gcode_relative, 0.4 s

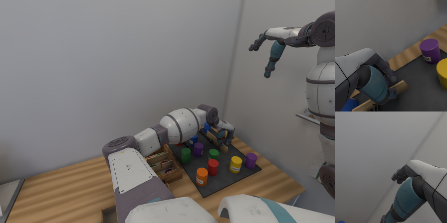R 789 99 539, 52 24 -82, 74 35 57, 119, tips 21 -14 152, 30 130 154, 6 130 155. L 824 177 68, 3 -4 -100, -66 75 -5, 13, tips 21 -41 153, 34 -75 155, 9 -75 154. Base. Camera 62 257 663, 83 28 -48, 30 -95 -3

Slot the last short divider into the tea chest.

T2 G91 G1 X-0.1 Y-0.1 Z-12.3 A0.0 B0.0 C0.0 S0.0
T2 M100 (thumb) 0.2 -4.9 0.0
T2 M100 (index) 0.4 7.2 0.1
T2 M100 (middle) 0.0 6.3 0.1
